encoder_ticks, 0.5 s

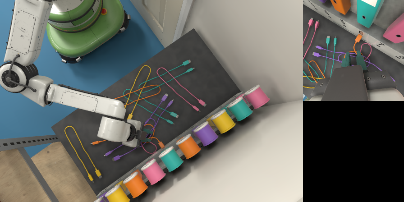R joints 67 68 -100 105 67 -54 -2, 899 -79 72, 40 36 -84, 67 -74 0, 21. Torso joints 441. Base. Camera 877 -49 1124, -8 6 -100, 58 81 0
2812,2816,913,3247,2806,1430,2027,21,441,0,0,2048

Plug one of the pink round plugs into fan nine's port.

2802,2855,938,3173,3048,1383,1642,21,441,0,0,2048
